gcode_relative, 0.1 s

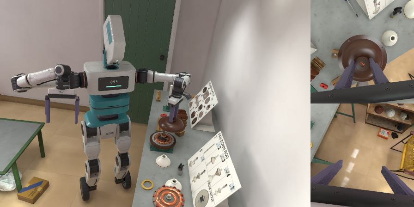R 425 -348 320, 39 -12 -91, -34 -94 -2, 128. L 421 326 220, 1 1 -100, 57 -82 0, 47. Base. Camera 1497 -395 1024, -77 41 -48, 41 90 11

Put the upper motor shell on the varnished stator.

T2 G91 G1 X-3.5 Y-11.7 Z-8.1 A0.0 B0.0 C0.0 S30.1
